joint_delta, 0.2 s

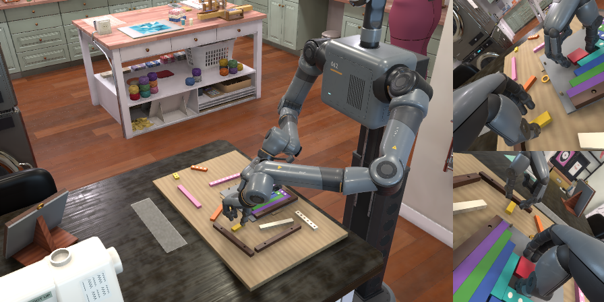R joints 5 27 -51 114 -11 -72 56, 462 -57 41, 3 0 -100, 100 8 3, 41, tips 17 19 124, 26 76 125, 6 76 125, -13 41 60. L joints 43 37 -52 85 79 -54 -37, 590 53 59, 0 -4 -100, -25 97 -4, 25, tips 17 -26 124, 25 -67 125, 6 -68 125, -13 -41 67. Torso joints 844. Base. Camera 1130 1016 997, -40 -76 -52, -88 48 -2

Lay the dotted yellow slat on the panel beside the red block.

R509495507500527482488501t500499500i500501500m500500500r500499505 L500500500498501500499500t499500500i500500500m500500500r500500500 B500500500
